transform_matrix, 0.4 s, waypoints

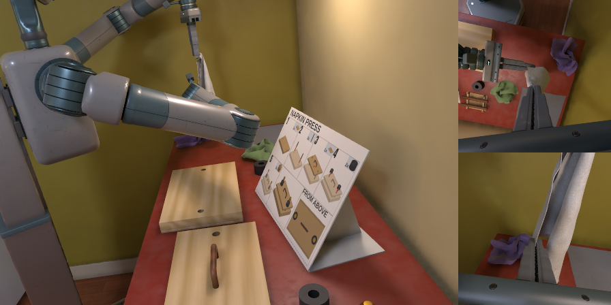R 617 201 210, 47 79 -38, 86 -51 0, 2. L 640 208 431, 0 0 -100, 19 98 0, 2. Base. Camera -57 -1135 565, 47 81 -36, 83 -54 -14
right matrix: 0.199 0.858 0.473 0.617 0.325 -0.514 0.794 0.201 0.924 -0.004 -0.381 0.210; gripper: 0.002
left matrix: -0.982 0.187 -0.003 0.640 0.187 0.982 -0.003 0.208 0.002 -0.003 -1.000 0.431; gripper: 0.002
base: 0.000 0.000 0.000

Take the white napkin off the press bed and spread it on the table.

right matrix: 0.199 0.858 0.474 0.617 0.325 -0.514 0.794 0.201 0.925 -0.004 -0.381 0.210; gripper: 0.000
left matrix: -0.982 0.187 -0.003 0.640 0.187 0.982 -0.002 0.208 0.002 -0.003 -1.000 0.431; gripper: 0.000
